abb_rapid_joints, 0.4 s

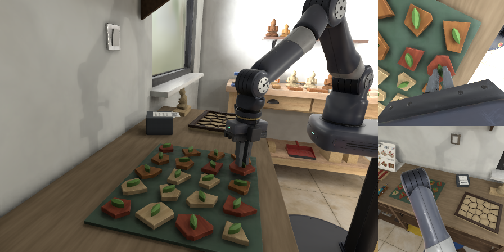R joints -49 60 63 0 57 100, 432 429 48, 0 0 -100, -77 -64 0, 12. Torso joints 535. Base. Camera 430 1073 344, 24 -92 -30, -96 -27 5
MoveAbsJ [-49.0,59.8,62.8,0.0,57.4,99.5], vmax, fine, tool0;
g_MoveTo 12.1;
Set_torso [534.9];
Set_base [0.0,0.0,0.0];

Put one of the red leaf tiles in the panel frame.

MoveAbsJ [-42.8,49.8,73.9,0.1,56.3,78.2], vmax, fine, tool0;
g_MoveTo 0.4;
